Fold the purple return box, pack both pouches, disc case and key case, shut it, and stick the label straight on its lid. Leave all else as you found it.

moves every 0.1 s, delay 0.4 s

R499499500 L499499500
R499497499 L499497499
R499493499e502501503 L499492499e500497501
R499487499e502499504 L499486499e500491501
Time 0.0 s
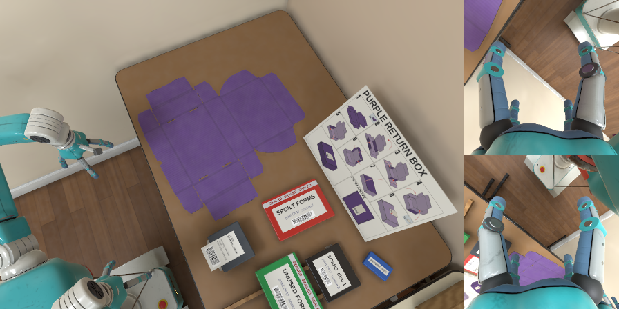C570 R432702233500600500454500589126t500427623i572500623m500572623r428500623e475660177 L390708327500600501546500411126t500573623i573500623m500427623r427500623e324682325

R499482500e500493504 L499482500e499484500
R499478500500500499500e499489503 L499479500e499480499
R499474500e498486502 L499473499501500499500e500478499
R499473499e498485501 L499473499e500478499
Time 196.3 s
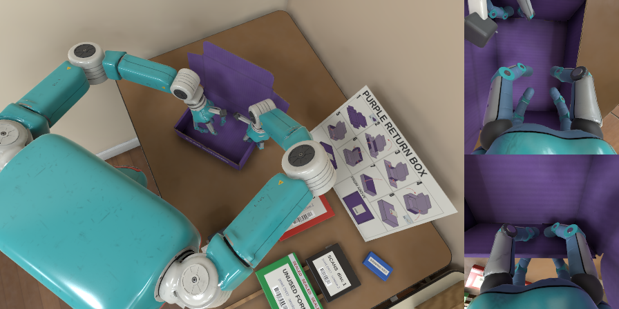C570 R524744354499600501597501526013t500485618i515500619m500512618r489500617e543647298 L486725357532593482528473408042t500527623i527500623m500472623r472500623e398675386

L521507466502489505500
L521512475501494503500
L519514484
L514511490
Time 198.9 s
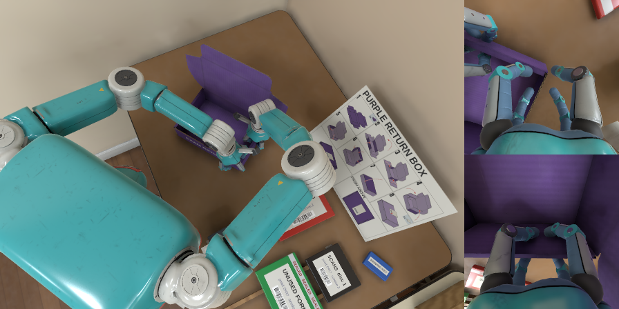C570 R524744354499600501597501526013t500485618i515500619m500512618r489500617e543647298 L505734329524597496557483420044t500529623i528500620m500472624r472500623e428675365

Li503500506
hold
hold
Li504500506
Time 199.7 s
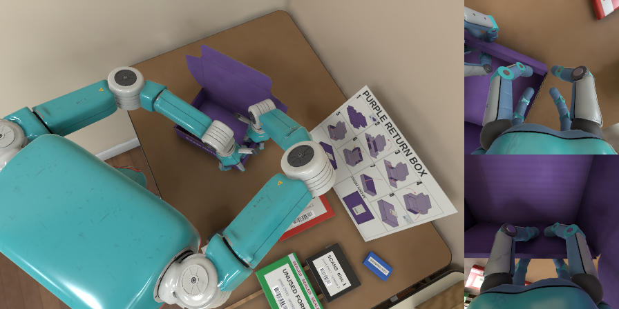C570 R524745354499600501597501526013t500485619i515500619m500511617r489500617e543647298 L505734329525597496557482420044t500529623i527500621m500472624r472500623e428675365

Rt500510495i481500488m500486491r513500492 L498511499
Rt500501499i492500495m500497498r502500499 L498506499i507500505
Rt500489503i508500502m500512504r487500505 L497498501498501504500t500507500i515500504m500493500r493500500
Rt500485504i516500504m500519506r480500506 L495486505499503503500t500516500i526500502m500484500r484500500
Rt500485504i517500504m500521506r479500506 L492477514499506501500t500522500i537500497m500477499r477500500
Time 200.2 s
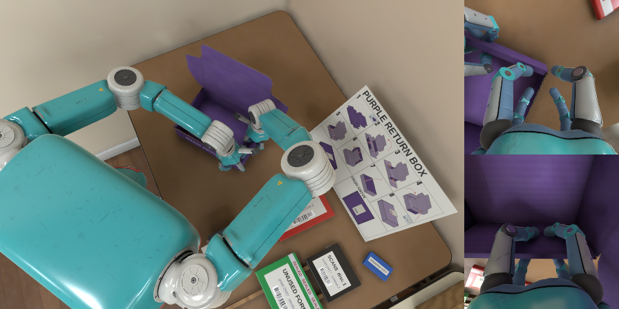C570 R524745354499600501597501526013t500485619i515500619m500511617r489500617e543647298 L505734329525597496557482420044t500529623i527500623m500472624r472500623e428675365

Rt500493502m500512503r489500503 L484475526499512500500t500521500i522500496m500478499r478500500
Ri504500501m500504501r496500501 L477477535500516499500i507500497
L474480537500517498500i498500499
R500496499501500501500t500496500i503500500m500503500r496500500 L471482536500516498500
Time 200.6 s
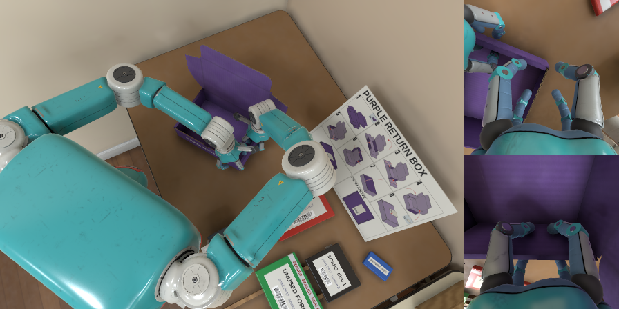C570 R524745354498600500597501526037t500473622i524500622m500524622r476500622e543648298 L503730330522597495555483418064t500540623i545500627m500462624r462500623e428673366

R499490498501500502500 L466484532500514497500
R498482496502500504500 L460488528500510496500
R497472494504500507500 L456493522500505495500
R498467488506500509500t500494500i507500500m500507500r494500500 L453496518500503495500
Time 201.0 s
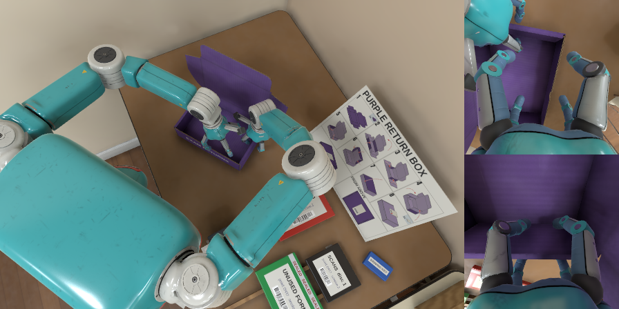C570 R524745354498600501597501526049t500469623i532500624m500531624r469500623e543647298 L495722343523597490537482409098t500556623i558500624m500445623r445500623e416668378

R499468478507500509500t500486500i515500500m500515500r486500500 L452497515500501495500
R501472467508500508500t500480500i521500500m500521500r479500500 L451498515500501495500
R502477458510500508500m500517499 L451498515500501494500
R503480453511500508500m500510499r490500499e522486441 L451498515500501494500
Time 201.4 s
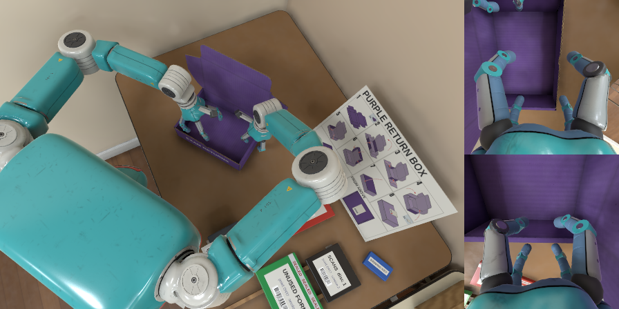C570 R523736352490599506596508526056t500465623i534500623m500534624r465500624e547643293 L476717357528595487521481404100t500557623i558500624m500444623r444500623e396666389

R503481450511500508500e518488435 L451498515500500495500
R502481451511500507500 L452498514500500495500
R502482452510500507500 L452498515500501494500
R502484458509499506500 L452497515500501494500
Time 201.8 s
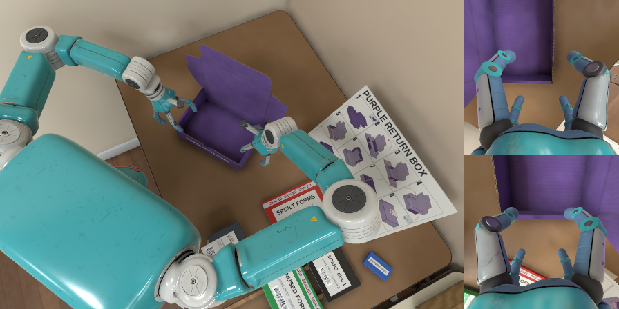C570 R524724337478596519595516528096t500445624i554500624m500554624r446500624e558635274 L454716364537592487517479404100t500557623i557500624m500444623r444500623e369667393

R501489469506499505500 L452497515500501495500
R501493481504500503500 L458498513500501495500
L470498510500500496500
L482499506500500498500
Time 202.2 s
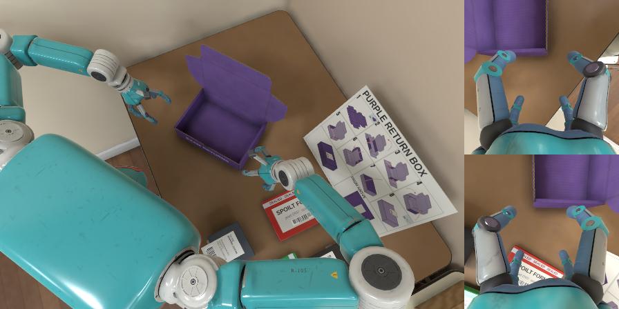C570 R525716317469588535593521531099t500444623i556500623m500556623r443500623e564632243 L433715371545588487515478404100t500557623i557500624m500444623r444500623e341662387

R500499500 L493499503
hold
hold
hold
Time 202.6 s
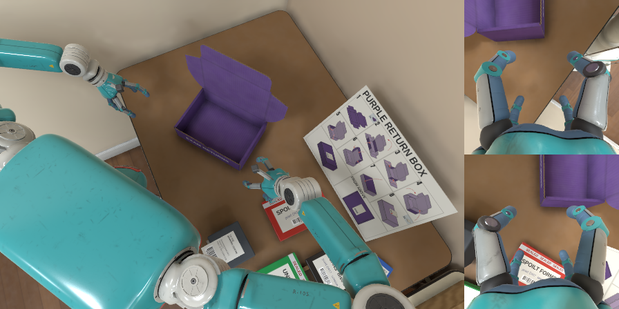C570 R525714310466585540592522532099t500444623i556500623m500556623r443500623e563632229 L417714376550585487513477403100t500557623i557500624m500444623r444500623e321653376

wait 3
R500498499
hold
R499499499
hold
R500499499
R502500498499502500500
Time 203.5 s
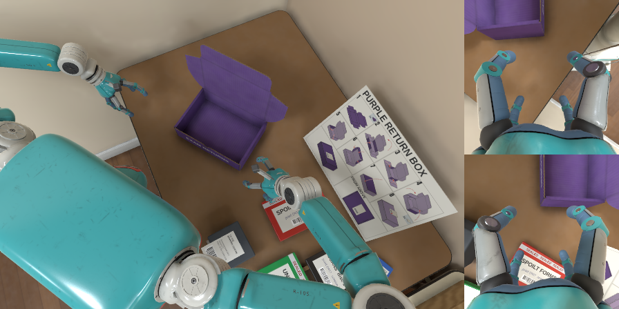C570 R525713310466585539592522532099t500444623i556500623m500556623r443500623e563632229 L416715377550585486512477403100t500557623i557500624m500444623r444500623e319652374

R505501497497506500500
R509503495495511500500
R512504494494515500500
R513505493494516500500
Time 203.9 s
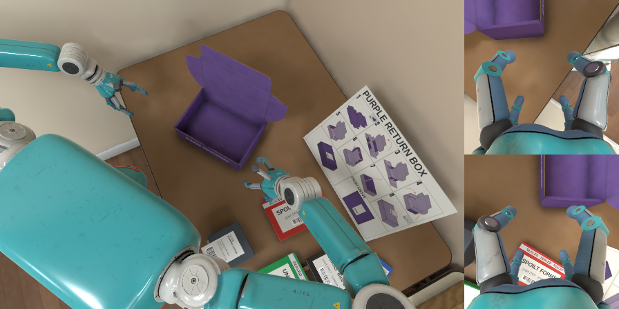C570 R525714310466585539592523532099t500444623i556500623m500556623r443500623e563632229 L416715377550585486512477403100t500557623i557500624m500444623r444500623e320652374

R513505492493516500500
R514505492492517499500e499496500
R514505493493517499500
R513505494493516500500
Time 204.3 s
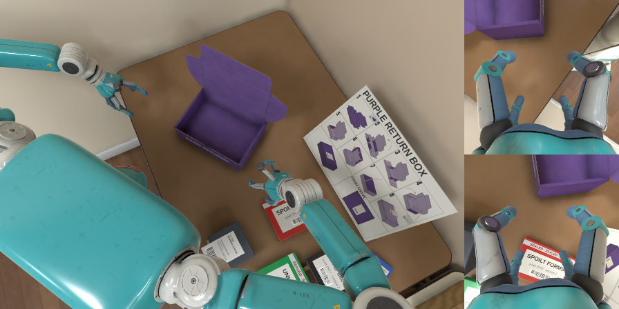C570 R530716308472588538596525513099t500444623i556500623m500556623r443500623e563632227 L417715377550585486512477403100t500557623i557500624m500444623r444500623e320652374

R514505493493517500500
R514505493493517499500
R513505493493517500500 L499499499
R513505493493516500500
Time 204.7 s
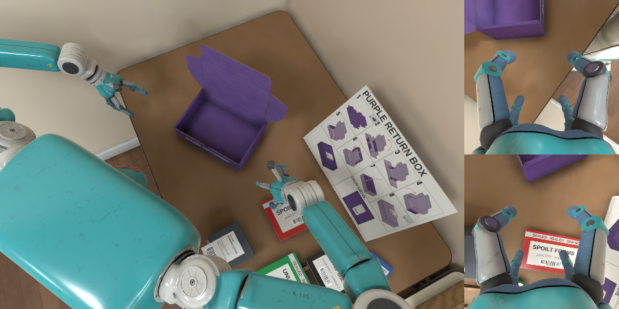C570 R536719304482592534596524486099t500444623i556500623m500556623r443500623e562631227 L416715377550585486512477403100t500557623i557500624m500444623r444500623e320652374

R514505493493516500500
R514506493492517500500
R514506493492517499500
R514505493493516499500
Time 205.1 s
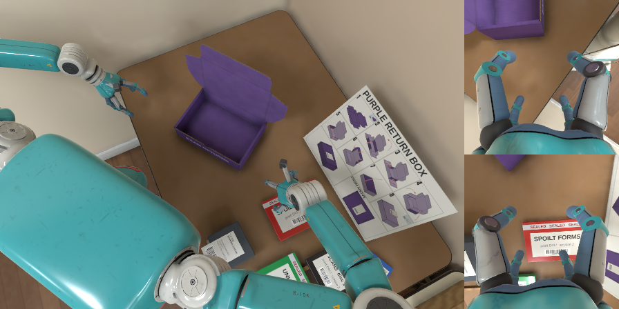C570 R542721301490596527589521459099t500444623i556500623m500556623r443500623e562632227 L416715377550585486512477403100t500557623i557500624m500444623r444500623e319652374

R514505493493516500500e501498507
R514505493493517500500
R514505494493517499500
R513505493493516500500
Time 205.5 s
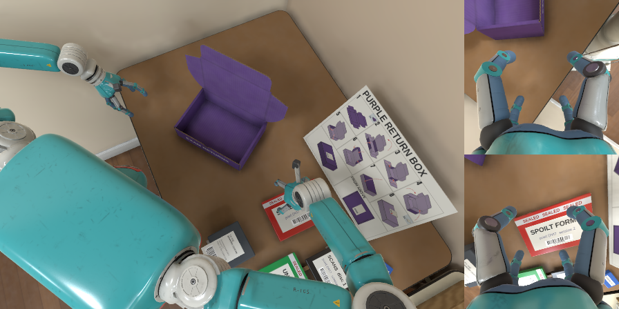C570 R549725298496598517575514436099t500444623i556500623m500556623r443500623e563632229 L416715377550585486512477403100t500557623i557500624m500444623r444500623e319652374

R513504493493516500500
R510503495495513500500
R507502497496508500500
R503501498498504500500
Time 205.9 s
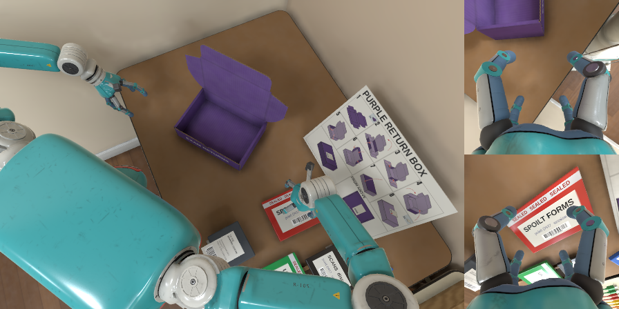C570 R554727295499600509559508420099t500444623i556500623m500556623r443500623e563632232 L416715377550585486512477403100t500557623i557500624m500444623r444500623e319652374

hold
R500499499
hold
Rt500499500i501500500
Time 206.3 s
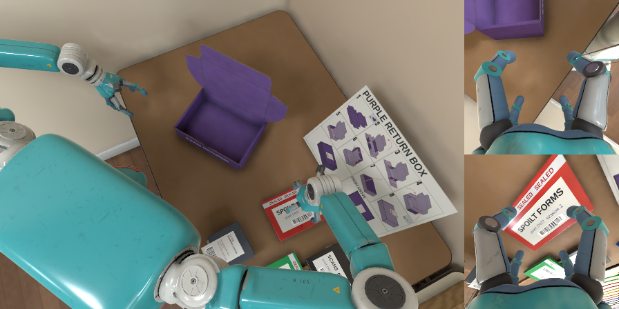C570 R559729293499600500542500409099t500444623i556500623m500556623r443500623e564633235 L416715377550585486512477403100t500557623i557500624m500444623r444500623e319652374

Rt500492499i508500499m500507499r493500499
Rt500476495i524500495m500524495r476500495
Rt500465487i539500485m500539485r461500485
Rt500464479i539500477m500539477r461500477
Rt500475481i525500480m500526480r475500480
hold
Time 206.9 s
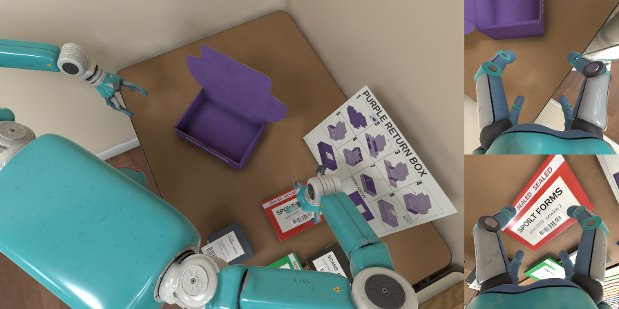C570 R559729293500600500542500409100t500443623i557500623m500557623r443500623e564633235 L416715377550585486512477403100t500557623i557500624m500444623r444500623e319652374

Rt500495494
hold
Rt500501501i498500502m500497503r500500499
R500506499t500509507i496500504m500495505r501500501
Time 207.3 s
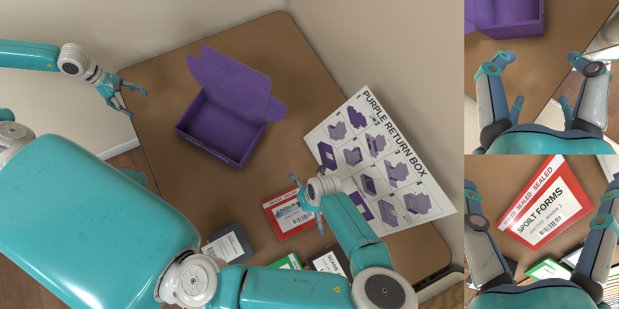C570 R559729293500600500542500409126t500400605i601500604m500600605r400500605e564633235 L416715377550585486512477403100t500557623i557500624m500444623r444500623e319652374

R500516499i497500503m500497503
R499529499i500500499m500501499
R499540500i503500497r499500499e505517522
R499536500t500493492m500503497e504516521
R499526499t500499498i507500492m500501499r495500494e502512515
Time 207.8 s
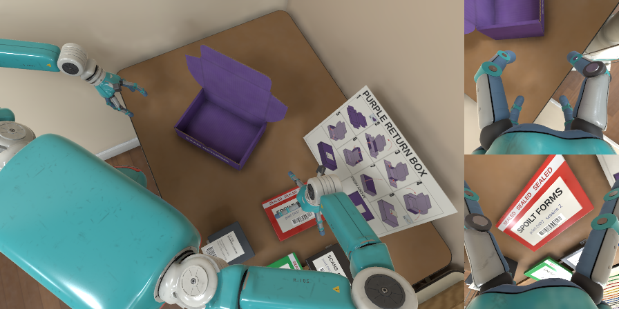C570 R559731293500600500542500409126t500400605i600500605m500600605r400500605e564633235 L416715377550585486512477403100t500557623i557500624m500444623r444500623e319652374

R499517499r495500494
R500513500m500499501
R500509500
R500506499
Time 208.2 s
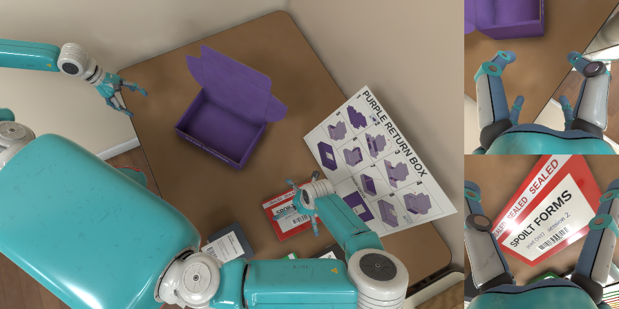C570 R559744293499600500542500409126t500405609i598500607m500599606r401500606e566640243 L416715377550585486512477403100t500557623i557500624m500444623r444500623e319652374

R500502499r496500496
Rt500504503i496500504m500497503r503500503
R499499500t500500499i501500499m500502498r499500499
Rt500499499i500500499m500500499r505500505
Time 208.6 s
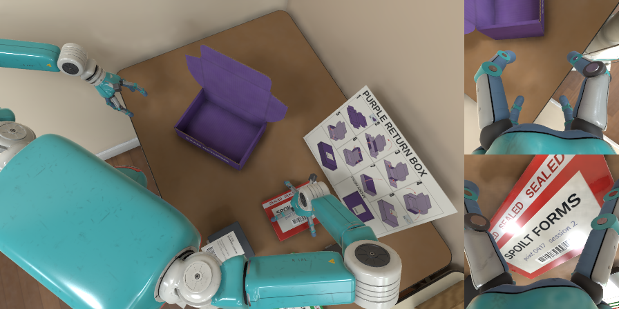C570 R559752293499600500542500409126t500405608i602500603m500599606r399500604e566643247 L416715377550585486512477403100t500557623i557500624m500444623r444500623e319652374

Ri501500499m500500499r505500504
Ri497500503m500498502r504500504
Rt500501501m500498502r501500500
Rt500506505i497500503m500492506r502500501
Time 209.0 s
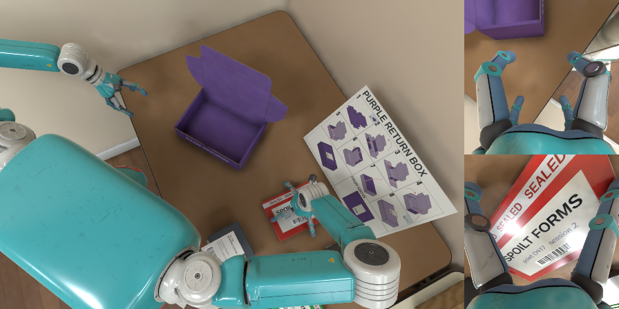C570 R559753293500600500542500409126t500407609i599500606m500598607r399500604e566644247 L416715377550585486512477403100t500557623i557500624m500444623r444500623e319652374

Rt500514511i499500501m500484511
Rt500518513i498500502m500480513r503500503
Rt500517510m500483510r502500502
Rt500508505
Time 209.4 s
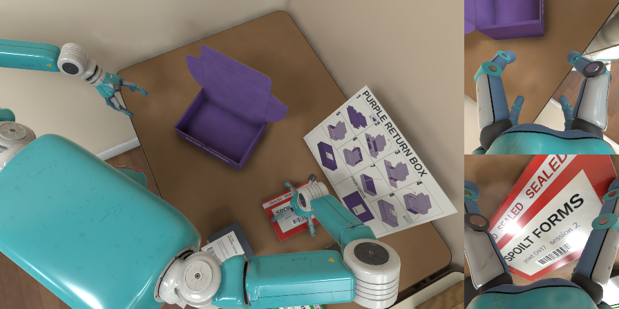C570 R559753293499600500542500409126t500405608i599500606m500597607r402500606e566644247 L416715377550585486512477403100t500557623i557500624m500444623r444500623e319652374

Rt500506503m500491505r501500501
Rt500506503m500490505r501500501
Rt500509503m500489505
Rt500515506i498500501m500478508
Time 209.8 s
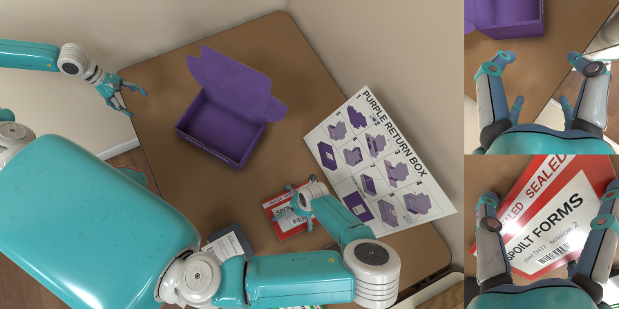C570 R559753293499600500542500409126t500421620i598500607m500581619r404500608e566644247 L416715377550585486512477403100t500557623i557500624m500444623r444500623e319652374

Rt500524507i496500503m500464509r503500502
Rt500532507i495500504m500451508r505500504
Ri495500504m500453507r505500504
Ri495500504r505500504
Ri495500504r505500504
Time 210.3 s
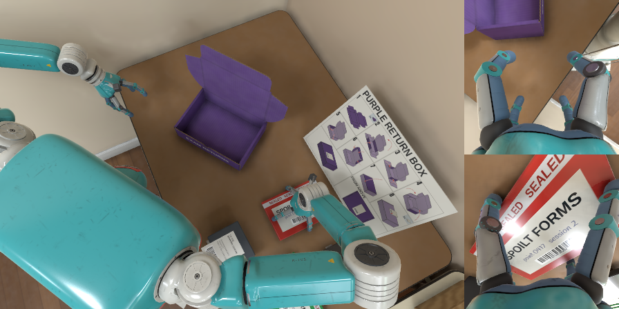C570 R559753293499600500542500409126t500423621i597500608m500579620r405500609e566643247 L416715377550585486512477403100t500557623i557500624m500444623r444500623e319652374

Rt500529505i495500504m500457505r505500504
hold
hold
R500502497t500527504i495500504r505500504
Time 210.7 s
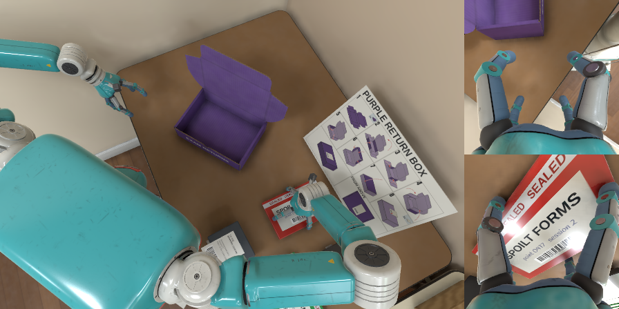C570 R559752293500600500542501409126t500428623i593500611m500573623r407500611e566643246 L416715377550585486512477403100t500557623i557500624m500444623r444500623e319652374

R500497497
R500483498
R499466500
R498453501
R495449504500502500500
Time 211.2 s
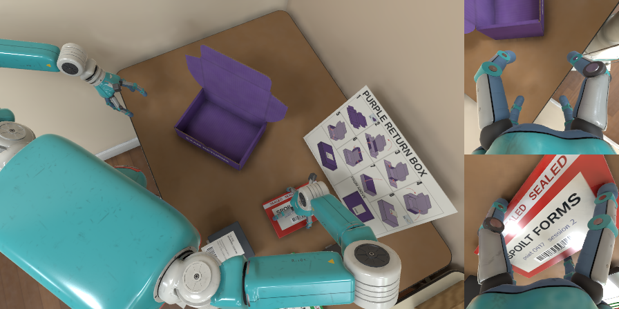C570 R559752293500600500542500409125t500431624i592500612m500570624r408500612e566643246 L416715377550585486512477403100t500557623i557500624m500444623r444500623e319652374

R485456515500506500500e495480499
R475468526500510500500
R468482534499513500500
R464493537500514500500
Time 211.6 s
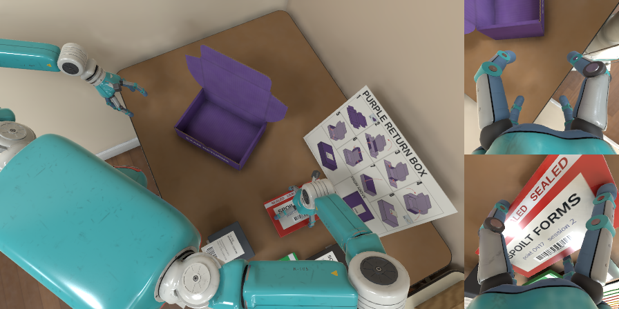C570 R559742293500600500542500409120t500433625i592500612m500567625r408500612e565637240 L416715377550585486512477403100t500557623i557500624m500444623r444500623e319652374

R464498538500515500500
R463498538500515500500e490499550
R463498537500515500500e486498549
R463498538501515500500t500524503i495500504m500464502r505500504e483500547
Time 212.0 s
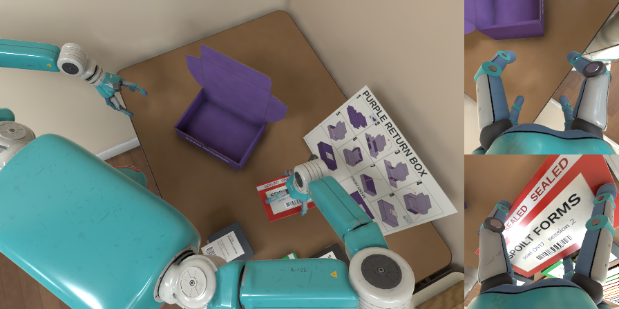C570 R549725303500600500529500404119t500434625i592500613m500567625r409500613e564630246 L416715377550585486512477403100t500557623i557500624m500444623r444500623e319652374

R463499538501515500500
R464498537500515500500
R464498538500514500500i493500505
R463498538501514500500r506500504
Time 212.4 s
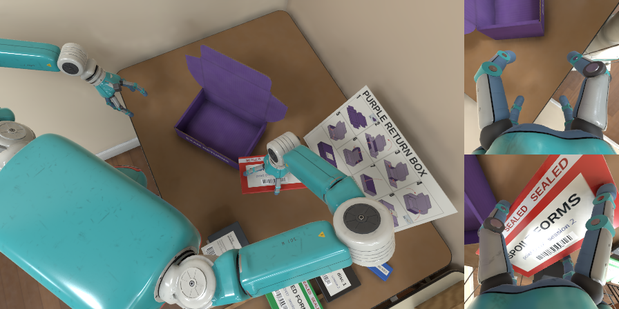C570 R533725320500600499506499400119t500434625i592500613m500566625r409500613e559630267 L416715377550585486512477403100t500557623i557500624m500444623r444500623e319652374

R463498538501515500500
R464498537501515500500
R463498537501514500500
R464500536500514500500e463509532
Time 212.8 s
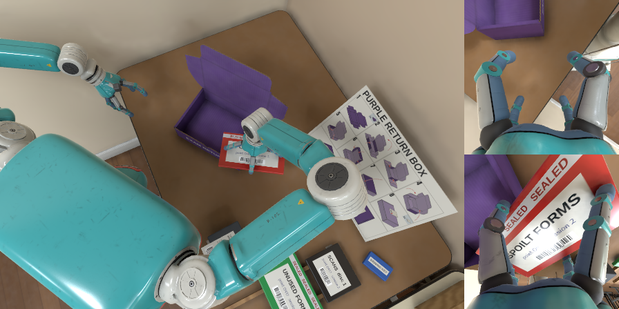C570 R517725337500600499484499401119t500434625i591500613m500566625r409500613e550632286 L416715377550585486512477403100t500557623i557500624m500444623r444500623e319652374

R469509532500512500500
R477519524501509500500
R488529513501505500500
R497533505
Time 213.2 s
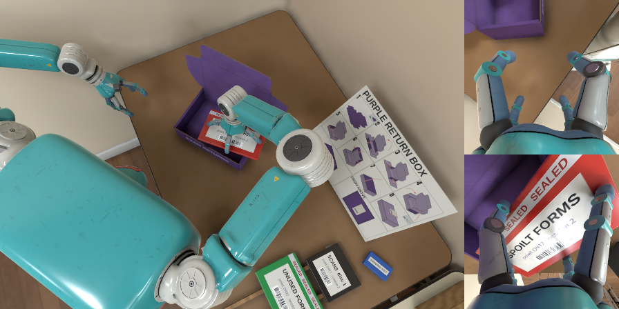C570 R503725352500600500464500407119t500434625i590500614m500566625r409500613e536636302 L416715377550585486512477403100t500557623i557500624m500444623r444500623e319652374

R500533501
R500530500
R500523499
R500515499
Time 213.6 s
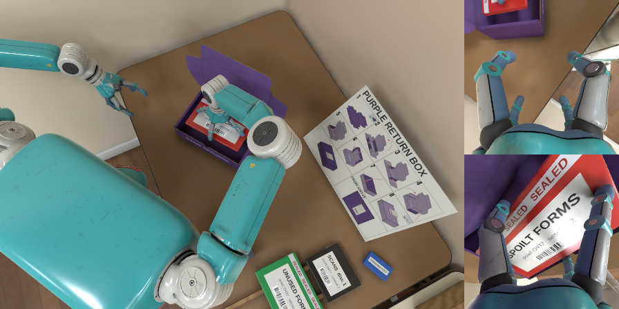C570 R491732365499600499449499414119t500434625i590500614m500566625r409500613e524645311 L416715377550585486512477403100t500557623i557500624m500444623r444500623e319652374

R500510499
R500506499t500525502m500465502
hold
hold
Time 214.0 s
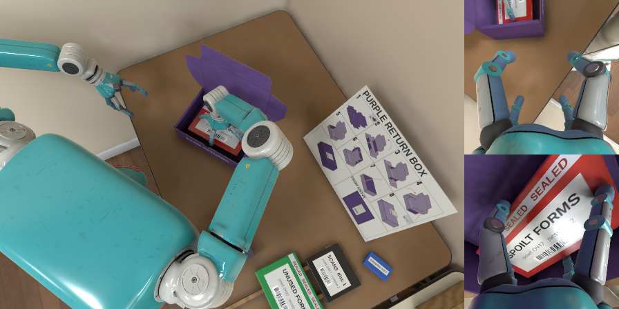C570 R491748365500600500449499414119t500434625i590500614m500566625r409500613e522654313 L416715377550585486512477403100t500557623i557500624m500444623r444500623e319652374

R500500499t500522503m500471503
Rt500517503i493500505m500473503r507500505
Rt500509502i489500507m500485503r511500507
Rt500499500i488500508m500499501r516500509
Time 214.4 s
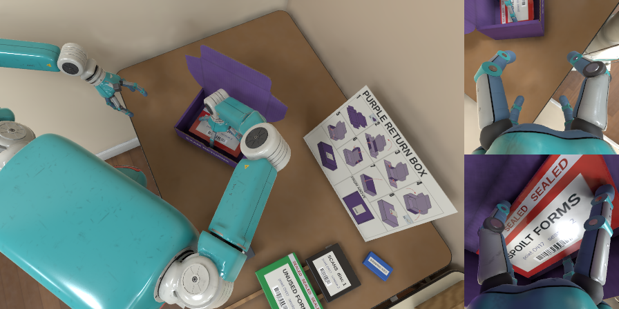C570 R491751365500600500449500414118t500435625i591500614m500566625r409500613e521657313 L416715377550585486512477403100t500557623i557500624m500444623r444500623e319652374

Rt500494498i483500509m500505498r517500509
Rt500496499m500505498r515500508
Rt500497499i487500506m500503499
Ri487500506r513500507
Ri486500506r514500507
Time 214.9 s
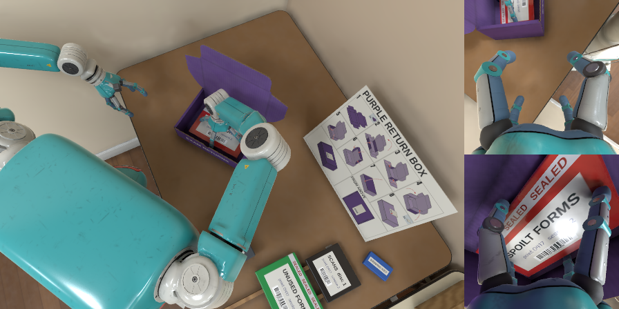C570 R491751365500600500449500414124t500432624i587500616m500569625r414500616e521657313 L416715377550585486512477403100t500557623i557500624m500444623r444500623e319652374

R500501499i485500506r516500507
R500494499i484500506r517500507
R500483499i484500506r517500506
R500466499r512500504
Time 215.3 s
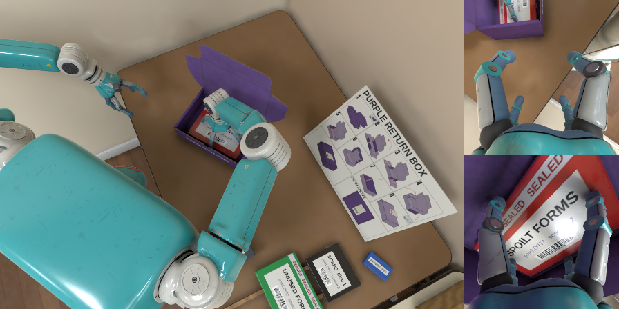C570 R491750365500600500449500414126t500427623i581500619m500574623r418500619e521656313 L416715376550585486512477403100t500557623i557500624m500444623r444500623e319652374

R500452498i501500500r499500500
R503449491500501500500i507500498r493500498
R507455481500503500500r492500497
R513472467500504500500i505500498
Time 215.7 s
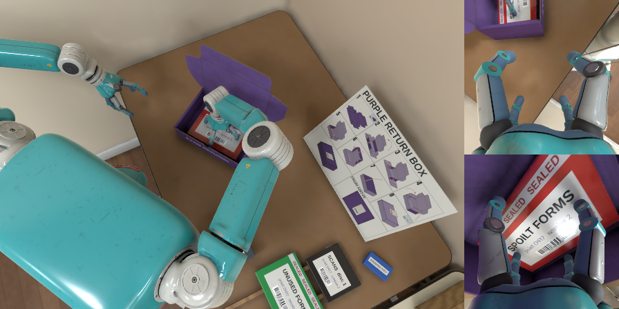C570 R491745365500600500449500414126t500428623i566500625m500573623r434500625e522654313 L416715377550585486512477403100t500557623i557500624m500444623r444500623e319652374

R518488455499505500500
R521497450499506500500e527479472
R520499450500506500500
R520500450500506500500
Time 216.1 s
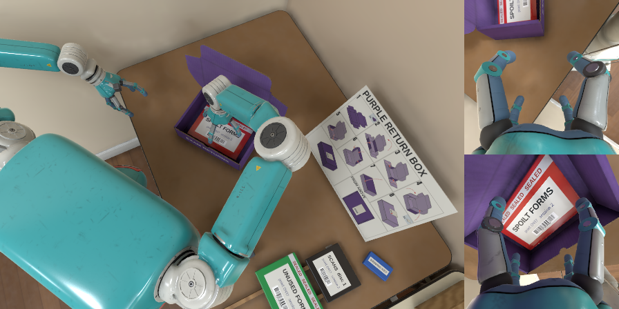C570 R493725360500600501447500415126t500428623i571500624m500573623r429500624e528639308 L416715377550585486512477403100t500557623i557500624m500444623r444500623e319652374

R520500450499506500500
R520501450499506500500
R520501451500506500500
R519500451500506500500e519492463
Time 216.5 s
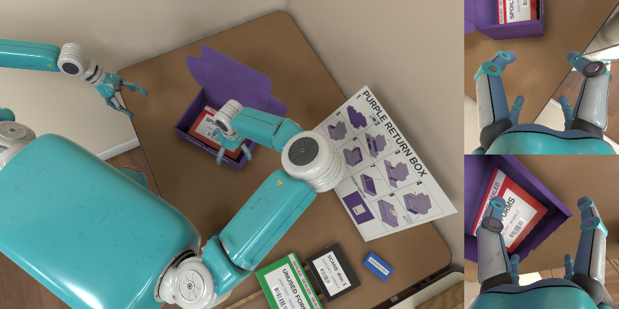C570 R502724338500600501439500421126t500427623i572500623m500573623r428500623e540628296 L416715377550585486512477403100t500557623i557500624m500444623r444500623e319652374

R520500450499506500500e518494460
R520500451494505502500e517498459
R520500451490505505500e519507453
R520501451489506508500e520515444
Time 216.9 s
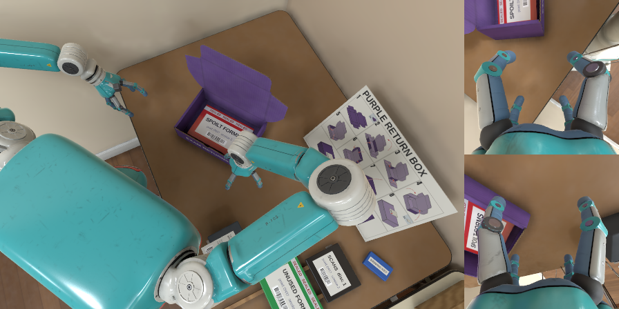C570 R511725316500600500432500427126t500427623i572500623m500573623r428500623e551624281 L416715377550585486512477403100t500557623i557500624m500444623r444500623e319652374

R521501450489506510500e517519437
R521500450492506511500e509517432
R520500451495506511500e501515428
R520501450499507510500
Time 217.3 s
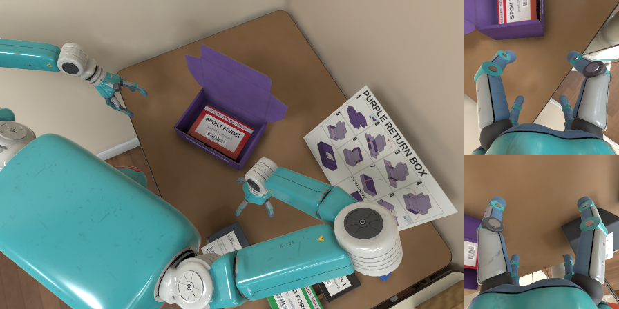C570 R520725294494599491426490433126t500427623i572500623m500573623r428500623e559624261 L416715377550585486512477403100t500557623i557500624m500444623r444500623e319652374

R521501450503507508500
R520501450505507505500
R520500449507507501500
R520500450508507496500
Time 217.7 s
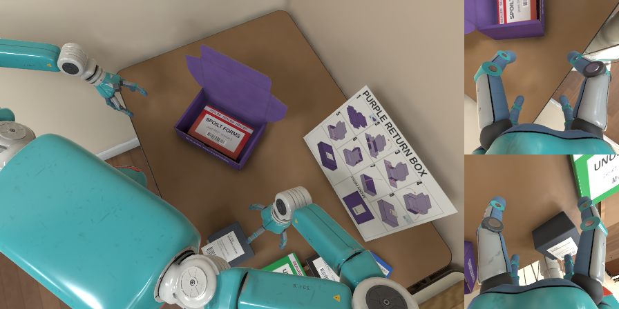C570 R529726272476596483424471442126t500427623i572500623m500573623r428500623e563631231 L416715377550585486512477403100t500557623i557500624m500444623r444500623e319652374

R519501450507507493500e448498446
R518501451504506489500e451488462
R518500453502506486500e457479477
R514499463499504484500e470475490
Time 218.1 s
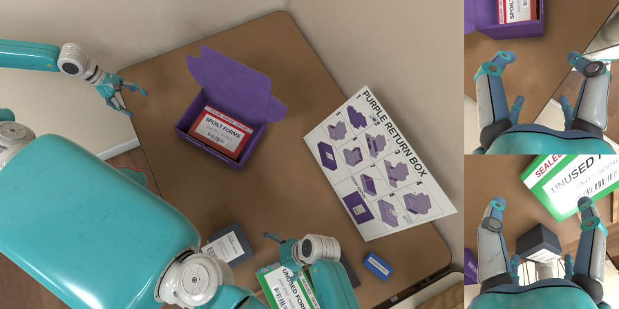C570 R538727250470595495419472448126t500427623i572500623m500573623r428500623e550635197 L416715377550585486512477403100t500557623i557500624m500444623r444500623e319652374

R509499476497503484500e483478499
R504500490498501490500e493487502
R501499497
hold
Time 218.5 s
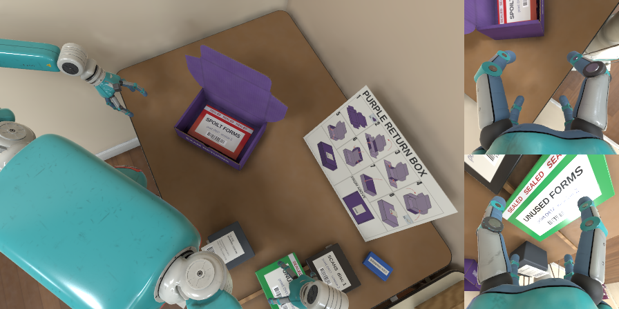C570 R546727229488599503411490455126t500427623i572500623m500573623r428500623e528630179 L416714376550585486512477403100t500557623i557500624m500444623r444500623e319652374

hold
hold
Rt500494498i506500498m500506498r494500498
Rt500483491i517500491m500517491r483500491 L500499500
